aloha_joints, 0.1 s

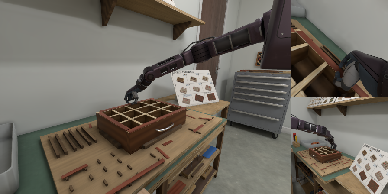R joints 75 5 -107 48 68 -32 52, 645 46 97, -4 17 -99, 98 21 0, 7, tips 15 25 90, 15 52 92, 5 37 53, -9 36 47, -18 35 43. Torso joints 732. Base. Camera 73 471 322, 71 -66 -25, -68 -73 0
[1.311, 0.092, -1.868, 0.837, 1.184, -0.564, 0.904, 0.09, 0.015, 0.025, 0.090, 0.015, 0.052, 0.092, 0.005, 0.037, 0.053, -0.009, 0.036, 0.047, -0.018, 0.035, 0.043, 0.732, 0.000, 0.000, 0.000]

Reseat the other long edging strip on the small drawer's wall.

[1.319, 0.096, -1.875, 0.863, 1.125, -0.579, 0.998, 0.00, 0.012, 0.030, 0.087, 0.017, 0.044, 0.088, 0.005, 0.037, 0.053, -0.009, 0.036, 0.047, -0.018, 0.035, 0.043, 0.732, 0.000, 0.000, 0.000]
